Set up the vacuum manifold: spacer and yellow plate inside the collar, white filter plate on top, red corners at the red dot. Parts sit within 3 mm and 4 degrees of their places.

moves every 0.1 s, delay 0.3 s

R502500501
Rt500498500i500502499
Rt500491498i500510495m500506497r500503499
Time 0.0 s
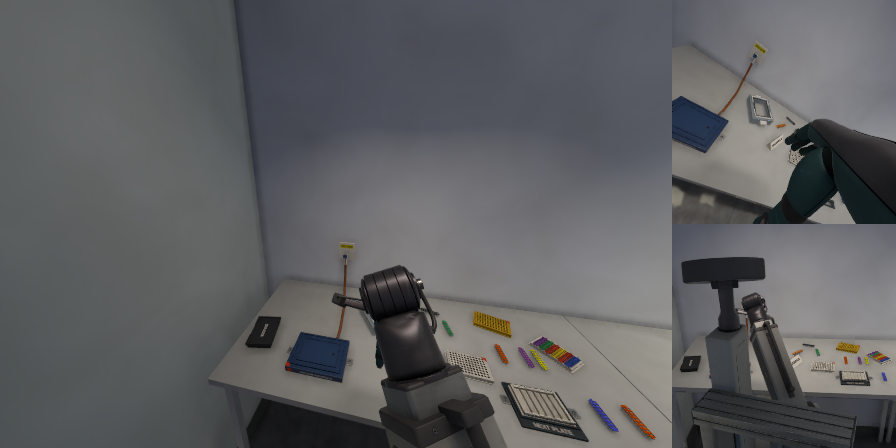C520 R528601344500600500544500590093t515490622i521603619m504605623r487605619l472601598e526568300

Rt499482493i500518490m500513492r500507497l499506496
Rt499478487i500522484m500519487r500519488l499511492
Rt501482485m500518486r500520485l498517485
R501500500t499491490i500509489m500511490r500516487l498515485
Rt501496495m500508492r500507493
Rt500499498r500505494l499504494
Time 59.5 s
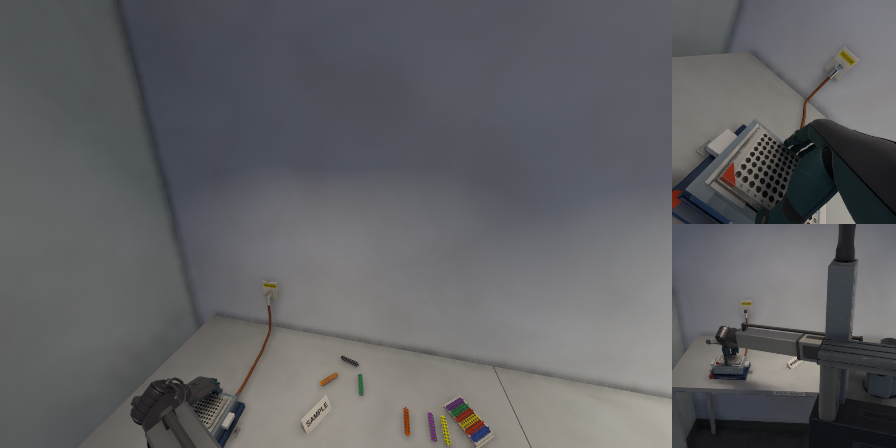C520 R390691365497600500520500598087t515497622i521599620m504598623r487598619l472595602e411641322

R516450490r500501500l500502499
R523453485
R525461484
R523472486
R514485492
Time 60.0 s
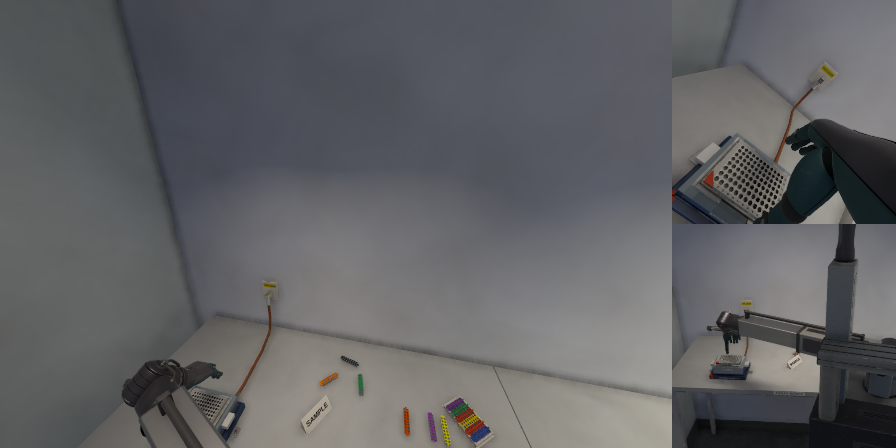C520 R395670362497600500520500598093t515489622i521604619m504606623r487606619l471602598e414623320

R505495498
hold
hold
hold
hold
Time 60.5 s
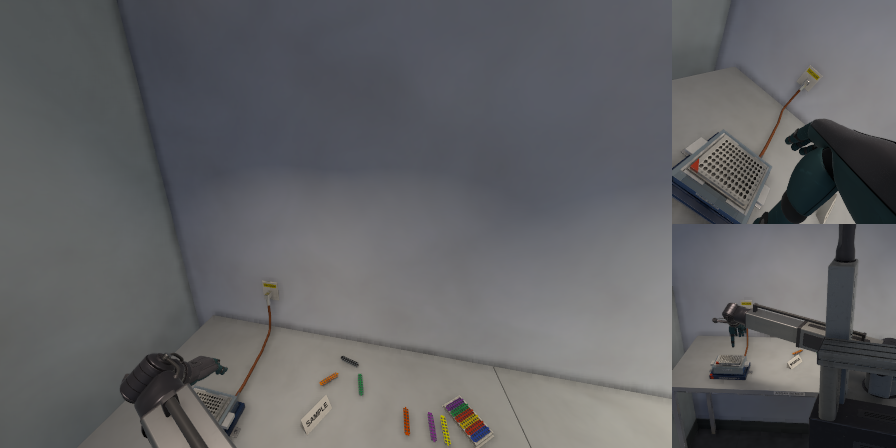C520 R403660357497600500520500598093t515489622i521604619m504606623r487606619l471602598e423613314

hold
hold
hold
hold
hold
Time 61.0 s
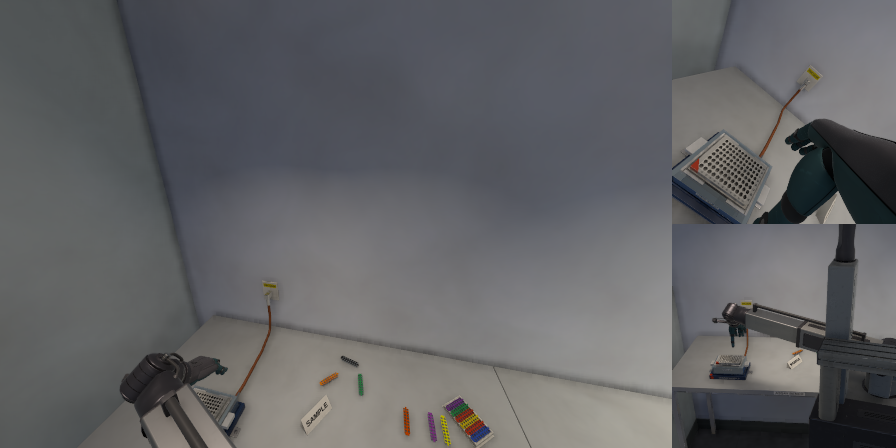C520 R403660357497600500520500598093t515489622i521604619m504606623r487606619l471602598e423613314

hold
hold
hold
hold
hold
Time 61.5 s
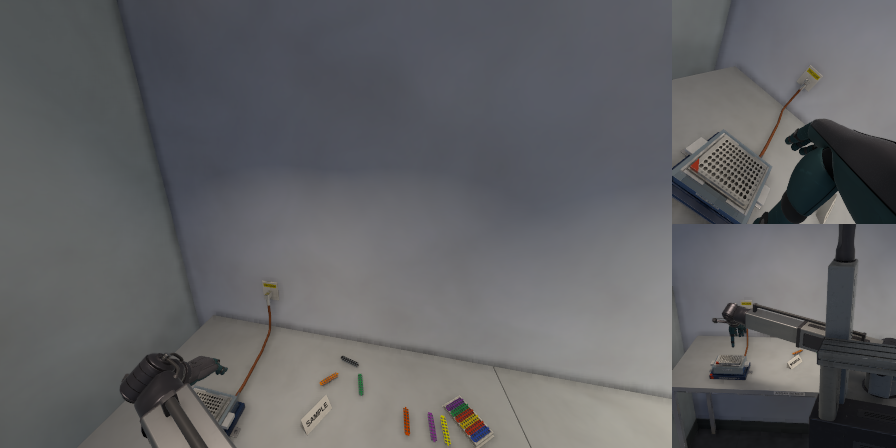C520 R403660357497600500520500598093t515489622i521604619m504606623r487606619l471602598e423613314

done
